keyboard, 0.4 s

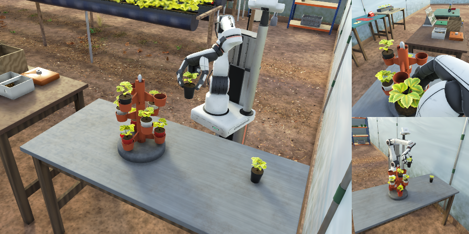R 89 594 1235, -22 80 -56, -93 1 38, 50, tips 21 30 176, 34 101 178, 9 101 178, -14 61 79, -31 59 72. Base. Camera 967, 2 53 85, 100 -4 0

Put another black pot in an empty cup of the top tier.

> a90 r27 w31 e4 x15
